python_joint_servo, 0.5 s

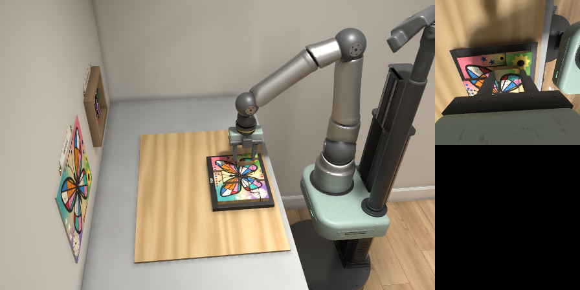R joints 105 7 109 127 -8 56 99, 381 1 62, 0 -1 -100, -100 -1 0, 54. Torso joints 308. Base. Camera 597 1153 1066, -8 -77 -63, -100 10 1
arm.servo_j([1.826, 0.120, 1.898, 2.214, -0.144, 0.973, 1.721])
arm.gripper.move(0.054)
torso.move(0.308)
base.move(0.000, 0.000, 0.000)

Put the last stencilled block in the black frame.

arm.servo_j([1.799, 0.072, 1.844, 2.234, -0.094, 0.930, 1.666])
arm.gripper.move(0.048)
